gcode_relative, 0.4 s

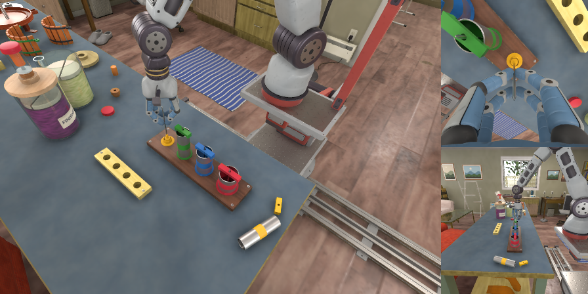R 707 -187 112, 0 0 -100, 71 -70 0, 0, tips 19 -8 147, 18 8 147, -18 7 146, -18 -5 146. Camera 1034 262 623, -52 -37 -77, -64 77 6

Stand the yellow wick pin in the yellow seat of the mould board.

G91 G1 X0.2 Y-0.1 Z-4.4
